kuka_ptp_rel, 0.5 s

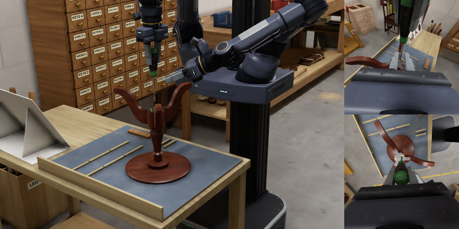R joints -51 51 -46 64 14 81 111, 530 -10 426, 1 -1 -100, -99 12 -1, 31. L joints 40 43 51 115 45 12 -116, 506 39 359, 42 -81 -42, -88 -47 2, 16. Torso joints 578. Base. Camera 1725 1027 848, -72 -58 -37, -62 79 -3

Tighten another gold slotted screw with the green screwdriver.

R: PTP_REL {A1 3.31, A2 -2.24, A3 7.07, A4 -1.00, A5 -5.33, A6 -0.21, A7 -26.27}
R: GRIP(1.6)
L: PTP_REL {A1 -1.03, A2 -1.03, A3 -0.56, A4 -0.58, A5 -0.31, A6 0.28, A7 0.77}
